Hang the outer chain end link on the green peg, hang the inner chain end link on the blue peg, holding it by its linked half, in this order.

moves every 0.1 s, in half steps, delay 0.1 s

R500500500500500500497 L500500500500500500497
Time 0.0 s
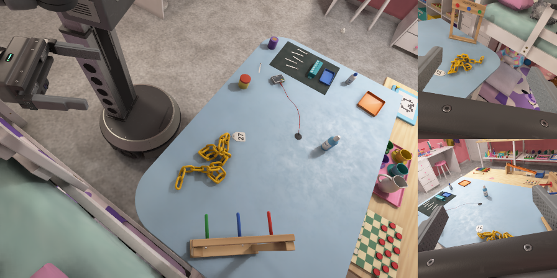C562 R453578317599514505506496400110e327568345 L512591445493517402400493506110e518624555

R505502504503502505500 L500508494503498505500
R513504506505506510492 L497520484505494512493
R520508509511510518500 L496534473508490521500
R528512511513514523494 L494546467512486529495
R530514516516516528500 L494552460515486532500
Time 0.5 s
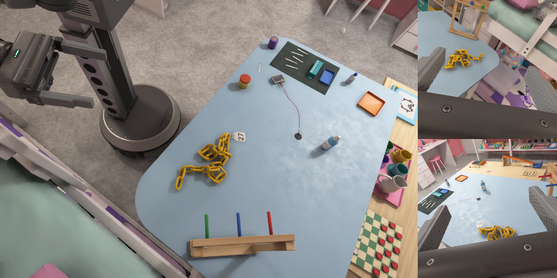C562 R456579318598522501501501400096e329563345 L512596441495520402402482501098e519625553

R530514516516518528495 L492554460515484532495
R530514516516518528500 L492554460514484534500
R530512516516516528495 L492554461514484534496
R530514516516516528500e559422488 L492554460514484534500
R529514516516516528494e561436482 L492554460515484532495
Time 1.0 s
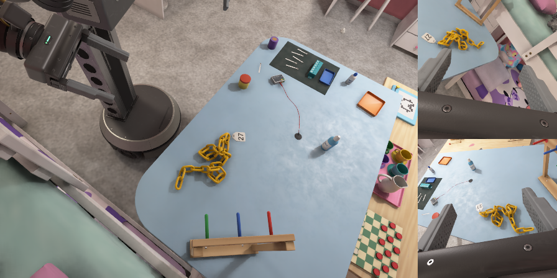C562 R464583322587548492483515403086e342540341 L510611430501533406413453483089e521628540

R528516518516516528500e564448477 L490554459515484532500
R526516517516516528495e567452476 L490554459513484532495
R526518517516516528500e573454476 L490554461513484532500e503504459
R528518518516516528495e577454477 L492554461515486532496e509490467
R527520519516516528500e583456479 L492554461514486534500e507490465
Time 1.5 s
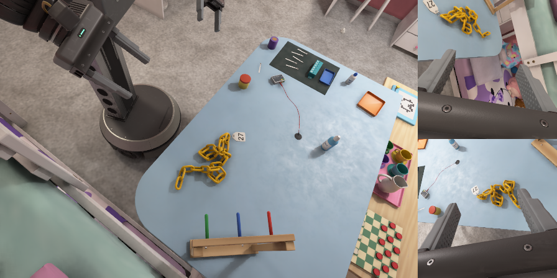C562 R471587327571570489465521409070e360527335 L507625420503545411433434465075e522629528

R527524519516516528496e586460482 L492554461514484534495e500504456
R525526519516516528500e587466484 L490552461515484532500
R525526519516516528496e589470485 L488552460515484532495
R525528519518516529500e591476486 L490554461515484532500
R525528519516516528496e590480487 L489552463512484533496
